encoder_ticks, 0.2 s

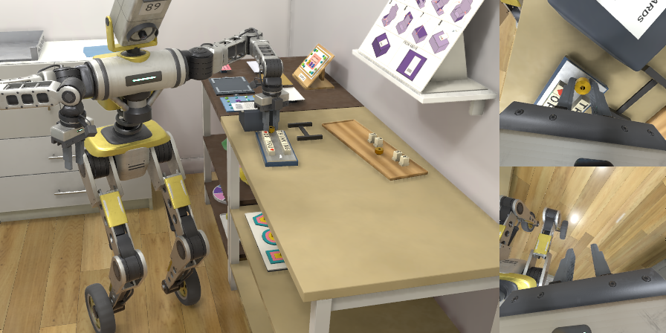R joints 114 77 -101 136 -74 101 -148, 270 -282 103, -12 -6 -99, 47 -88 0, 30. L joints 83 116 -86 138 -89 87 21, 209 410 42, -1 0 -100, 1 100 0, 27. Torso joints 298. Base. Camera 1723 -636 792, -76 48 -44, 53 85 1
3340,2920,898,3598,1211,3194,361,30,2996,3373,1072,3621,1032,3038,2289,27,298,0,0,2048

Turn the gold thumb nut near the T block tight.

3343,2919,900,3596,1215,3196,362,30,2997,3377,1077,3620,1035,3035,1993,12,297,0,0,2048
